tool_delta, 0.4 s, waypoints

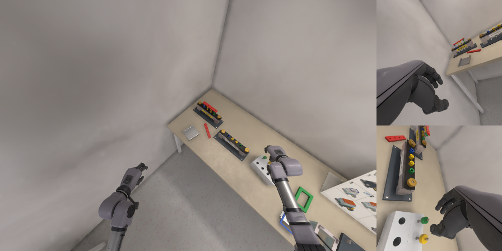R 523 808 211, 31 95 2, -8 0 100, 35, tips 15 22 125, 23 72 125, 5 71 125, -11 40 66, -27 37 59. L -255 760 99, 9 94 33, -24 34 -91, 38, tips 15 -20 125, 23 -73 125, 5 -73 125, -11 -40 66, -27 -37 59. Base. Head 0 62. Camera 968, 0 88 47, 100 0 0

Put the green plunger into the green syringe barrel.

R506500519500500500495t500502500i500498500m500498500r500500500l500500500 L500500500500500500501t500500500i500500500m500499500r500500500l500500500 B500500500
